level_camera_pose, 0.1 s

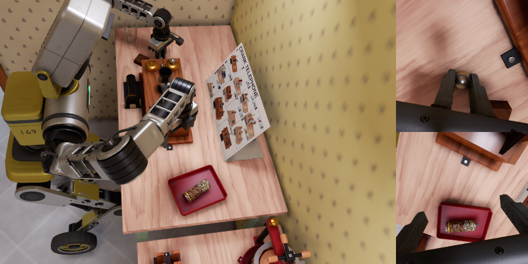R 29 923 613, 0 100 0, 69 0 72, 110. L -53 1089 1113, 0 100 0, -60 0 -80, 21. Base. Camera 1844, 8 83 56, 99 -10 0
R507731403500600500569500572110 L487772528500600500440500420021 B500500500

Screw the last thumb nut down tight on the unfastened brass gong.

L487766527500600500451500413000
